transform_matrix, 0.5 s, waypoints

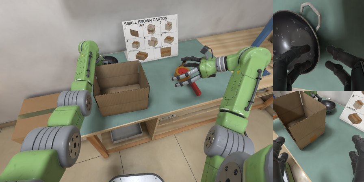R 550 -245 975, 42 70 -57, 86 -51 0, 126, tips 19 -74 146, 18 74 147, -18 74 147, -18 -74 146. L 784 179 787, 38 -5 -92, -91 14 -38, 30, tips 19 22 146, 18 -23 146, -18 -23 146, -18 22 146. Base. Head -4 52. Camera 110 -6 1408, 61 -4 -79, -7 -100 0
right matrix: 0.295 0.860 0.417 0.550 0.493 -0.511 0.705 -0.245 0.819 -0.002 -0.574 0.975; gripper: 0.126; thumb: 0.019 -0.074 0.146; index: 0.018 0.074 0.147; middle: -0.018 0.074 0.147; ring: -0.018 -0.074 0.146
left matrix: -0.148 -0.914 0.377 0.784 -0.989 0.138 -0.054 0.179 -0.003 -0.381 -0.925 0.787; gripper: 0.030; thumb: 0.019 0.022 0.146; index: 0.018 -0.023 0.146; middle: -0.018 -0.023 0.146; ring: -0.018 0.022 0.146
base: 0.000 0.000 0.000
head: -0.068 0.905

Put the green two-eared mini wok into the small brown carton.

right matrix: 0.294 0.860 0.417 0.550 0.493 -0.510 0.705 -0.245 0.819 -0.002 -0.574 0.975; middle: -0.018 0.075 0.146
left matrix: -0.148 -0.914 0.379 0.797 -0.989 0.138 -0.053 0.177 -0.003 -0.383 -0.924 0.758; thumb: 0.018 0.023 0.147; middle: -0.018 -0.023 0.147; ring: -0.018 0.022 0.147
